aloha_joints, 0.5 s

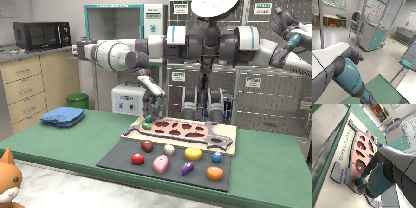R joints 108 86 -74 140 73 -52 -6, 557 -281 56, 26 -18 -95, 52 86 -2, 11, tips 22 35 153, 24 75 155, 9 56 79. L joints 96 61 -29 143 46 -103 121, 650 252 311, 61 -43 -66, -61 -79 -5, 119, tips 21 13 152, 30 -130 154, 6 -130 154. Torso joints 269. Camera 1588 -154 473, -94 -9 -33, -10 99 0
[1.674, 1.069, -0.506, 2.490, 0.802, -1.802, 2.113, 1.00, 0.021, 0.013, 0.152, 0.030, -0.130, 0.154, 0.006, -0.130, 0.154, 1.889, 1.501, -1.296, 2.442, 1.272, -0.906, -0.110, 0.09, 0.022, 0.035, 0.153, 0.024, 0.075, 0.155, 0.009, 0.056, 0.079, 0.269]

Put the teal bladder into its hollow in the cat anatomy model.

[1.674, 1.069, -0.506, 2.490, 0.802, -1.802, 2.113, 1.00, 0.021, 0.013, 0.152, 0.030, -0.130, 0.154, 0.006, -0.130, 0.154, 1.871, 1.501, -1.305, 2.441, 1.247, -0.890, -0.104, 0.00, 0.022, 0.043, 0.151, 0.026, 0.066, 0.152, 0.009, 0.056, 0.079, 0.269]
